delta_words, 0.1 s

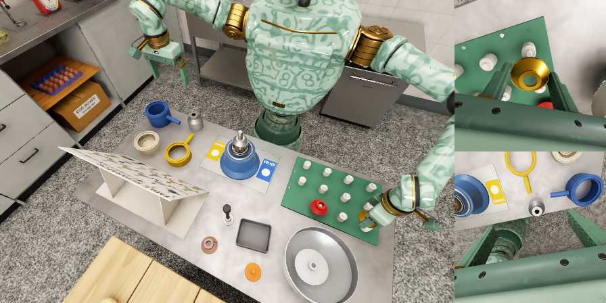R -209 433 607, 1 100 1, -90 1 43, 110. L 429 683 202, 0 100 0, -82 0 -57, 57. Base. Camera 758, -3 82 57, 100 4 0

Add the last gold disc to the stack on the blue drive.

R right 0 L left 39 up 22 away 26 tipaway 0 close 10 B500500500
